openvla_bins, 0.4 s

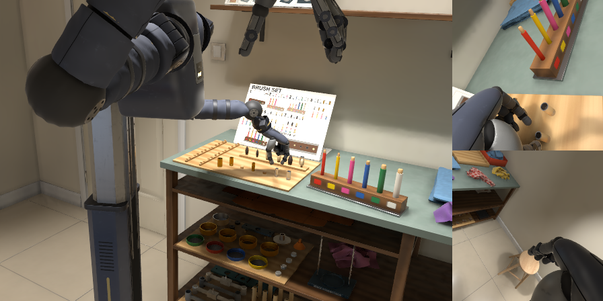R 85 -137 586, -3 94 33, 100 6 -7, 96, tips 15 -12 123, 21 106 124, 4 106 125, -13 107 122, -28 104 102. L 194 41 1632, -4 94 33, -99 1 -15, 13, tips 15 -27 124, 15 -67 125, 6 -43 74, -10 -40 66, -21 -39 59. Base. Camera 643, 3 -94 -33

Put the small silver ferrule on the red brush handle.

128 128 128 128 128 128 255 128 128 128 128 128 128 128 128 128 128 128 128 128 128 128 127 143 134 128 128 128 29 128 125 128 128 130 128 128 128 127 128 128 127 128 128 128 128 128 128
